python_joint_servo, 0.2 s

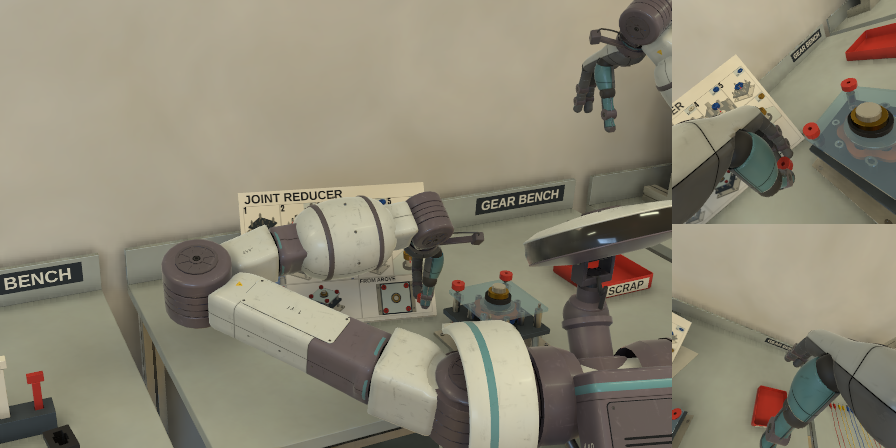R joints 149 41 -56 92 -102 113 -135, 720 -220 459, 0 0 -100, 100 0 0, 119, tips 21 -13 152, 30 130 154, 6 130 155. L joints 145 59 -90 135 71 -81 72, 622 146 108, 2 -1 -100, -99 12 -3, 18, tips 21 -37 153, 34 -75 155, 9 -77 154. Torso joints 246. Base. Camera -960 575 959, 91 -14 -39, -14 -99 2
right.servo_j([2.599, 0.722, -0.978, 1.611, -1.783, 1.975, -2.360])
right.gripper.move(0.119)
right.move_thumb(0.021, -0.013, 0.152)
right.move_index(0.030, 0.130, 0.154)
right.move_middle(0.006, 0.130, 0.155)
left.servo_j([2.529, 1.028, -1.565, 2.361, 1.232, -1.413, 1.255])
left.gripper.move(0.018)
left.move_thumb(0.021, -0.037, 0.153)
left.move_index(0.034, -0.075, 0.155)
left.move_middle(0.009, -0.077, 0.154)
torso.move(0.246)
base.move(0.000, 0.000, 0.000)

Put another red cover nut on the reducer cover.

right.servo_j([2.597, 0.723, -0.978, 1.611, -1.783, 1.973, -2.362])
left.servo_j([2.612, 0.905, -1.519, 2.333, 1.327, -1.540, 1.384])
left.gripper.move(0.003)
left.move_thumb(0.022, -0.049, 0.150)
left.move_index(0.033, -0.069, 0.153)
left.move_middle(0.009, -0.072, 0.152)
